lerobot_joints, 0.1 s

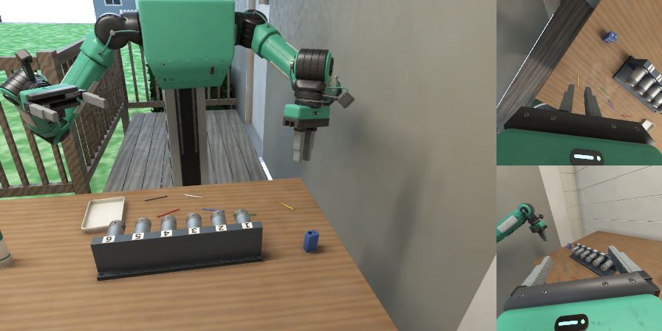R joints 1 38 19 123 -90 51 -35, 553 -334 252, 75 65 -7, 65 -76 3, 110. L joints 63 21 -46 80 -125 102 59, 721 146 144, 18 -12 -98, 30 -94 17, 20. Torso joints 624. Camera 1324 -217 486, -83 31 -47, 34 94 2
{"right_j1.pos": 0.8, "right_j2.pos": 38.2, "right_j3.pos": 18.7, "right_j4.pos": 122.9, "right_j5.pos": -90.4, "right_j6.pos": 50.8, "right_j7.pos": -34.5, "right_grip.pos": 100, "left_j1.pos": 63.0, "left_j2.pos": 21.4, "left_j3.pos": -46.4, "left_j4.pos": 79.8, "left_j5.pos": -125.4, "left_j6.pos": 101.8, "left_j7.pos": 58.8, "left_grip.pos": 18, "t1.pos": 624.2}

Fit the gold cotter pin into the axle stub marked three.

{"right_j1.pos": 0.9, "right_j2.pos": 38.2, "right_j3.pos": 18.8, "right_j4.pos": 123.0, "right_j5.pos": -90.3, "right_j6.pos": 50.8, "right_j7.pos": -34.4, "right_grip.pos": 100, "left_j1.pos": 63.6, "left_j2.pos": 17.3, "left_j3.pos": -47.4, "left_j4.pos": 69.4, "left_j5.pos": -123.3, "left_j6.pos": 102.5, "left_j7.pos": 59.3, "left_grip.pos": 18, "t1.pos": 623.5}
